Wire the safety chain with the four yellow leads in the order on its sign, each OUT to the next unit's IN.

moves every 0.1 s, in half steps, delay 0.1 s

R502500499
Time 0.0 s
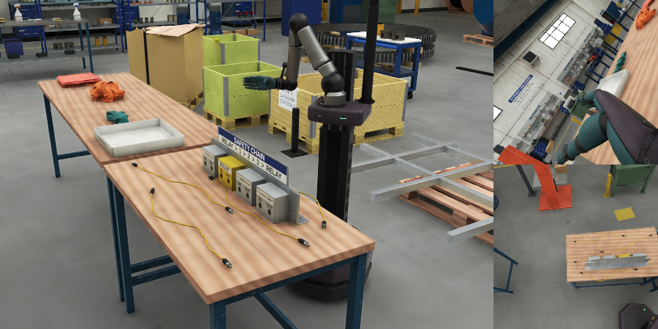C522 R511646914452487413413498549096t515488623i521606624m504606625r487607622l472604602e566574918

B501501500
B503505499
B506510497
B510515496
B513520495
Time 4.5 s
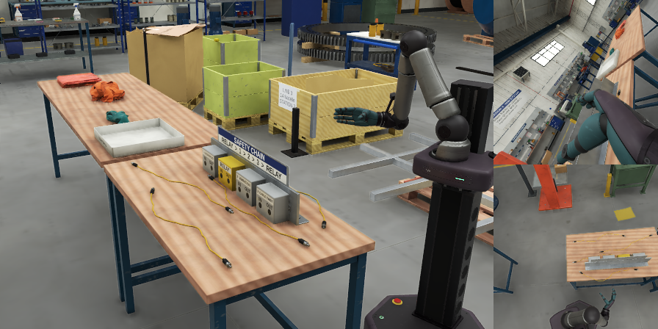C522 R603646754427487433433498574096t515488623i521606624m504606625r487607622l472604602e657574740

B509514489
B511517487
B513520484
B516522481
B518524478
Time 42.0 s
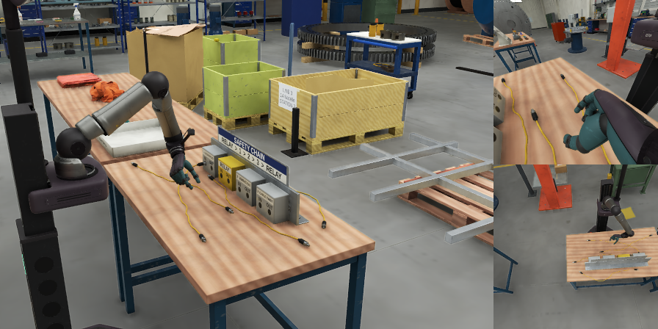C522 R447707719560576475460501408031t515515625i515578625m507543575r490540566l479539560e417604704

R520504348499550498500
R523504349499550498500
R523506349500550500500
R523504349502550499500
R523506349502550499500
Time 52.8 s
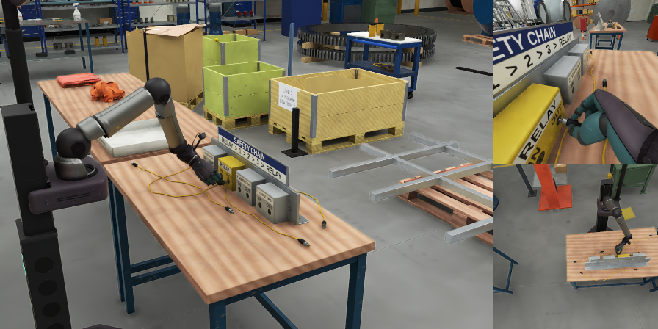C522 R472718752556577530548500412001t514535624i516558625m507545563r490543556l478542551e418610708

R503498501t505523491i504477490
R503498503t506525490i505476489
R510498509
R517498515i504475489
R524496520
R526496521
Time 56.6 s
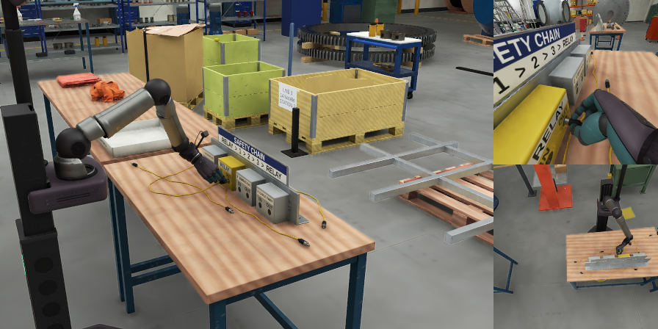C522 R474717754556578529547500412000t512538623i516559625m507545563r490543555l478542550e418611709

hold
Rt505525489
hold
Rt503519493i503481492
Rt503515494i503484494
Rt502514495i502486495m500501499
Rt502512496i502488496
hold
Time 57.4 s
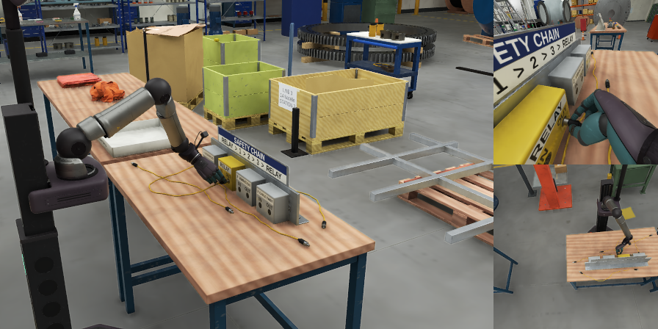C522 R474717754556577530548500412002t512535624i516558625m507546562r490543555l478542550e418610708

hold
Rt501507498i501494498
Rt500501500i499500500
Rt500498500i500502500
Rt500496500i499504500
Rt501490500i500510500m500499503r500499502l500499501
Rt502481500i500521499r500498506l501498505
R498498496t502484500i500516500m500499505r500499504l500499504
Ri500509500m499498508r500497504l501498504
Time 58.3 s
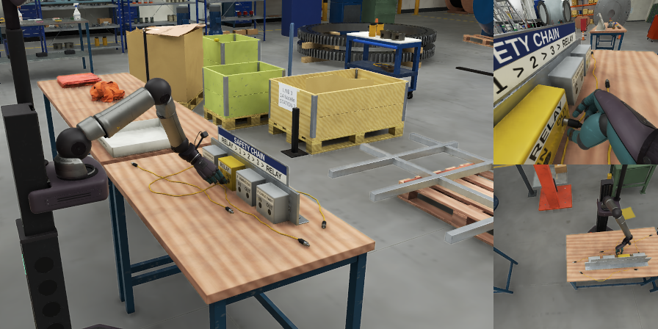C522 R474717754556577530548500412018t513524624i515570625m507545564r490542558l478541552e418610708

Rt501497500m499499508r500499505l500499504
Rl501499504
Rm500501503r500501503
Rr500500502l500500502
Rm500500501l500500501
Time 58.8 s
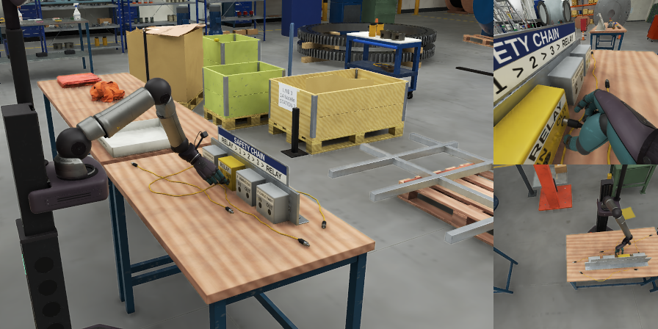C522 R474717753556577530548500412032t515515624i515579625m506544574r490540565l479539559e418610708

hold
R494492496500502500500
R485480491500506500500
R471458482502512499500
R453434472501520497500
R459426450501526497500
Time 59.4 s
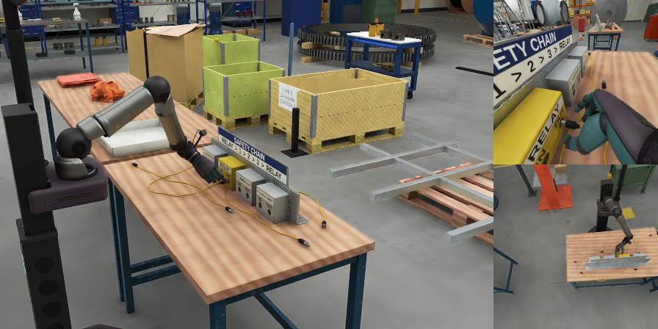C522 R472714752557577529545500411032t515515624i515579625m506544574r490540566l479539560e417609708

R481436423501526497500
R516456400501524497500
R548478382501520497500
R568494373501518497500
R578502371501516497500e528492434
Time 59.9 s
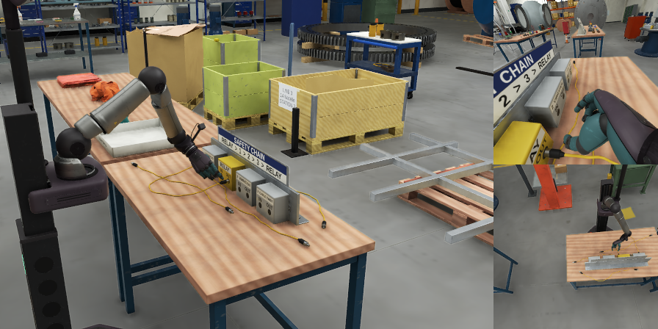C522 R472705737562576520531500405032t515515624i515579625m506544574r490540566l479539560e415599701

R579504369501516497500
R579504369501514497500
R578506365502514499500
R576506366502514499500
R573506365502514499500
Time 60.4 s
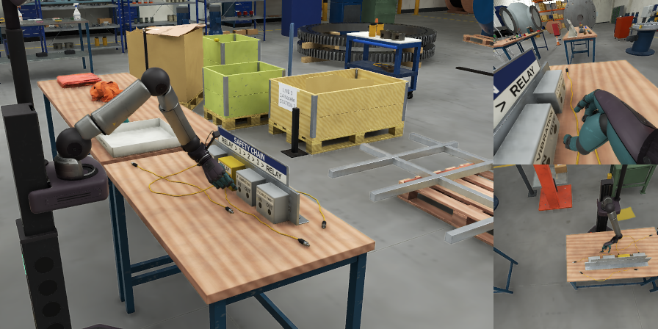C522 R487706712565575514521501402032t515515624i515579625m506544574r490540566l479539560e420597689

R570506364501514497500
R570506362501514497500
R567506361501514497500
R567504361499514498500
R568506363499514498500
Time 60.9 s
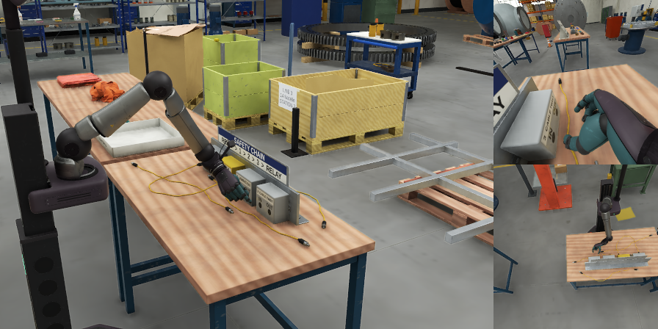C522 R501707686567574509512501401032t515515624i515579625m506544574r490540566l479539560e424598677

R570504364499514498500
R574506367501514497500
R579506369501516497500
R586506375501516497500
R594504384501516497500
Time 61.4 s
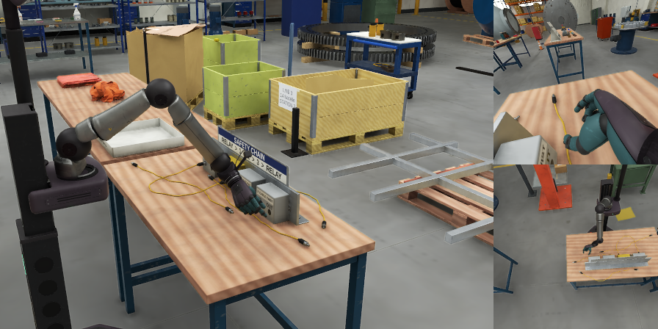C522 R515708661568573503503501400032t515515624i515579625m506544574r490540566l479539560e427602666

R603504395501516497500
R599512415501516497500
R581524440501516497500
R553534462501516497500
R529536481501514497500
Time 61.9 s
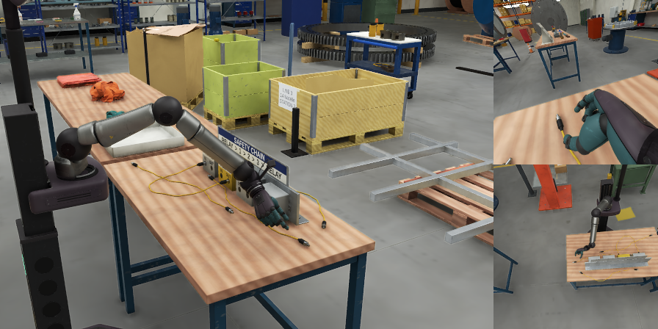C522 R534711643569573496492502400032t515515624i515579625m506544574r490540566l479539560e433615659

R510530493
R502522499499506498500
R498514501500504500500
R498510501500504500500
hold
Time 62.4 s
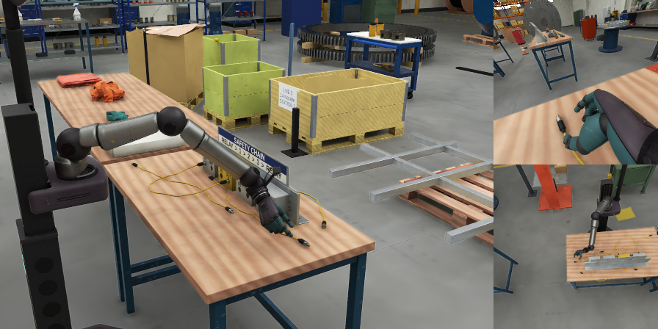C522 R536716642569572492486502401032t515515624i515579625m506544574r490540566l479539560e436624659

hold
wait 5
R496498502
hold
hold
hold
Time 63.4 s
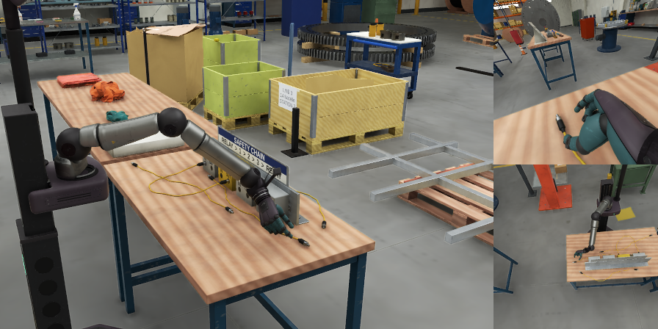C522 R536717642569572492485503401032t515515624i515579625m506544574r490540566l479539560e436625660

hold
R511506495499498498500
R526516494499494498500
R541528489499492498500
R547538489500492500500
R543542488502494499500
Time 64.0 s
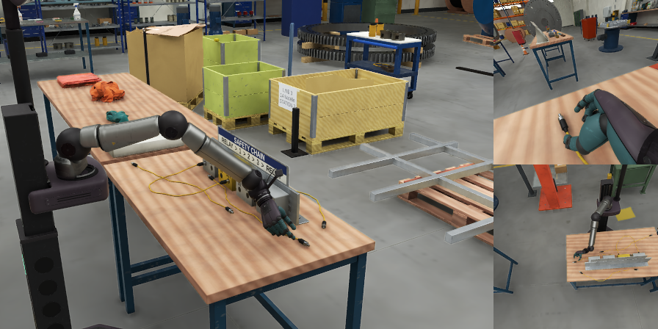C522 R539719641569572493487502401032t515515624i515579625m506544574r490540566l479539560e437629659

R532540493
R517528495
R507516497500498500500
hold
R500500500
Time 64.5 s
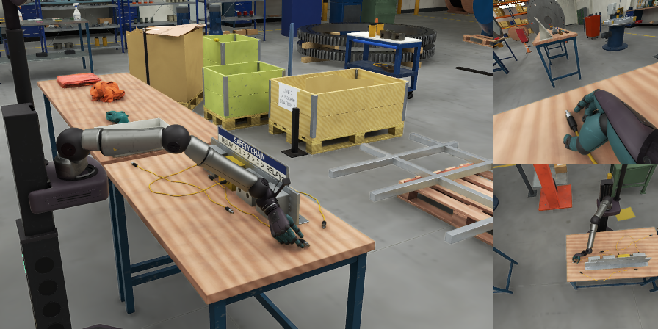C522 R545726640569572495490503401032t515515624i515579625m506544574r490540566l479539560e439640659

hold
hold
Rt500505500i499495500
hold
Rt500505500i500495500
Rt500504500i500495500
